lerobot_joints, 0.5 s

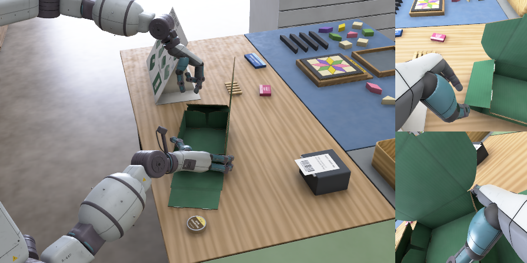R joints 27 28 -30 107 4 -41 116, 727 -78 58, 51 78 -37, 76 -61 -23, 119, tips 27 -42 132, 30 157 133, 6 156 134. L joints 94 49 -91 83 88 -49 47, 800 212 128, -27 -44 -86, -95 -3 31, 20, tips 21 -30 153, 22 -86 155, 9 -54 93. Torso joints 524. Base. Camera 302 -1141 941, 29 76 -58, 92 -38 -4
{"right_j1.pos": 26.9, "right_j2.pos": 27.7, "right_j3.pos": -29.9, "right_j4.pos": 107.2, "right_j5.pos": 4.1, "right_j6.pos": -40.9, "right_j7.pos": 115.6, "right_grip.pos": 100, "right_thumb_x.pos": 27.2, "right_thumb_y.pos": -42.4, "right_thumb_z.pos": 132.1, "right_index_x.pos": 30.3, "right_index_y.pos": 156.8, "right_index_z.pos": 133.2, "right_middle_x.pos": 5.5, "right_middle_y.pos": 156.1, "right_middle_z.pos": 134.2, "left_j1.pos": 93.9, "left_j2.pos": 48.6, "left_j3.pos": -91.4, "left_j4.pos": 83.2, "left_j5.pos": 87.7, "left_j6.pos": -49.3, "left_j7.pos": 47.4, "left_grip.pos": 17, "left_thumb_x.pos": 21.0, "left_thumb_y.pos": -29.9, "left_thumb_z.pos": 153.1, "left_index_x.pos": 22.5, "left_index_y.pos": -86.3, "left_index_z.pos": 154.6, "left_middle_x.pos": 8.9, "left_middle_y.pos": -54.5, "left_middle_z.pos": 93.1, "t1.pos": 523.6, "forward.pos": 0.0, "left.pos": 0.0, "turn_left.pos": 0.0}

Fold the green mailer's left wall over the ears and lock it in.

{"right_j1.pos": 25.9, "right_j2.pos": 26.7, "right_j3.pos": -29.4, "right_j4.pos": 106.5, "right_j5.pos": 1.6, "right_j6.pos": -39.2, "right_j7.pos": 115.9, "right_grip.pos": 100, "right_thumb_x.pos": 21.1, "right_thumb_y.pos": -40.1, "right_thumb_z.pos": 133.4, "right_index_x.pos": 29.8, "right_index_y.pos": 156.3, "right_index_z.pos": 133.3, "right_middle_x.pos": 5.5, "right_middle_y.pos": 156.8, "right_middle_z.pos": 134.5, "left_j1.pos": 89.2, "left_j2.pos": 46.3, "left_j3.pos": -93.2, "left_j4.pos": 80.3, "left_j5.pos": 85.5, "left_j6.pos": -43.8, "left_j7.pos": 47.8, "left_grip.pos": 17, "left_thumb_x.pos": 20.9, "left_thumb_y.pos": -29.3, "left_thumb_z.pos": 153.3, "left_index_x.pos": 22.3, "left_index_y.pos": -86.6, "left_index_z.pos": 154.7, "left_middle_x.pos": 8.3, "left_middle_y.pos": -54.3, "left_middle_z.pos": 93.1, "t1.pos": 522.2, "forward.pos": -0.1, "left.pos": 0.0, "turn_left.pos": 0.0}
